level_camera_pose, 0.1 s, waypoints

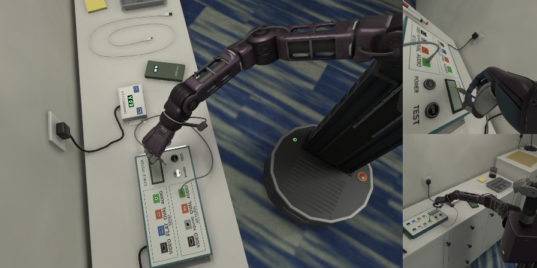R -128 802 267, -28 94 -19, -51 -31 -80, 0, tips 15 31 90, 16 44 91, 5 38 54, -9 36 48, -18 34 44. Camera 1681, 0 92 39, 100 0 0
R468700317472594481449469420000t500500500i500500500m500500500r500500500l500500500

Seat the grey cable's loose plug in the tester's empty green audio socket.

R467698308457589484474471408000t500504498i500496498r500500499l500499501
